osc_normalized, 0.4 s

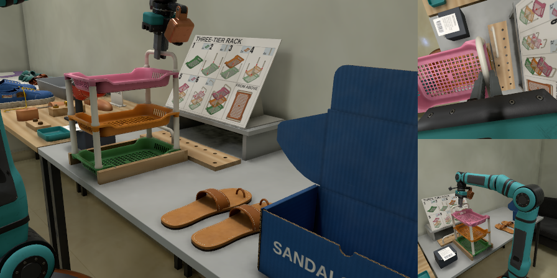R 511 198 1098, -4 19 -98, 97 24 1, 11. Base. Camera 91 -925 1195, 44 85 -29, 89 -46 1

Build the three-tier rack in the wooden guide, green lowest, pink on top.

[-0.008, 0.000, 0.000, 0.000, -0.005, 0.001, 0.42, 0.000, 0.000, 0.000]
